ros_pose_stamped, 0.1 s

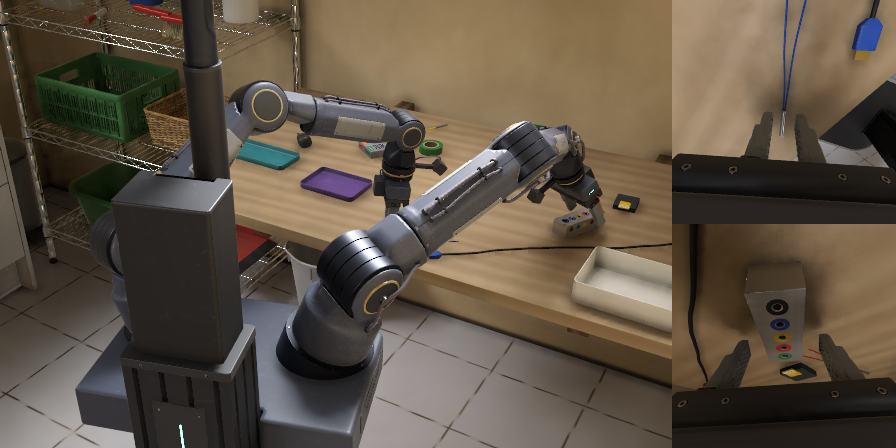R 636 -584 816, 36 -38 -85, 72 69 -1, 75. L 481 -178 817, -3 10 -99, -96 -27 0, 24. Base. Camera -1024 -431 1706, 84 21 -50, 23 -97 -1
right_pose: {position: {x: 0.6361, y: -0.5842, z: 0.8160}, orientation: {x: 0.375, y: 0.886, z: -0.109, w: 0.249}}
right_gripper: {position: 0.0750}
left_pose: {position: {x: 0.4809, y: -0.1784, z: 0.8165}, orientation: {x: -0.797, y: 0.601, z: 0.042, w: 0.032}}
left_gripper: {position: 0.0239}
base: {forward: 0.0000, left: 0.0000, turn_left: 0.000}

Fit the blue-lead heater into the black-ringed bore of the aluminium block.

right_pose: {position: {x: 0.6422, y: -0.5913, z: 0.8007}, orientation: {x: 0.375, y: 0.886, z: -0.110, w: 0.251}}
left_pose: {position: {x: 0.4808, y: -0.1765, z: 0.7973}, orientation: {x: -0.798, y: 0.601, z: 0.041, w: 0.032}}
base: {forward: 0.0000, left: -0.0001, turn_left: 0.000}
